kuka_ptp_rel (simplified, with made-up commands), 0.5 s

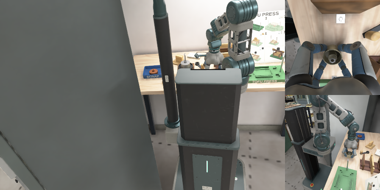R joints 48 -78 -6 145 0 42 71, 366 -13 27, 0 0 -100, 76 -65 0, 54, tips 0 -36 157, 35 0 158, 0 37 157, -37 0 157. Torso joints 543. Base. Camera -867 -30 891, 73 29 -62, 24 -96 -17

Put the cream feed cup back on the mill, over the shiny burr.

PTP_REL {A1 0.25, A2 -0.63, A3 -6.97, A4 -4.49, A5 -0.04, A6 11.43, A7 -2.47}
GRIP(36.5)
SET_thumb({thumb_x 0.0, thumb_y 9.0, thumb_z -3.8})
SET_index({index_x -13.5, index_y 0.0, index_z -5.6})
SET_middle({middle_x 0.0, middle_y -13.5, middle_z -6.2})
SET_ring({ring_x 13.6, ring_y 0.0, ring_z -6.1})
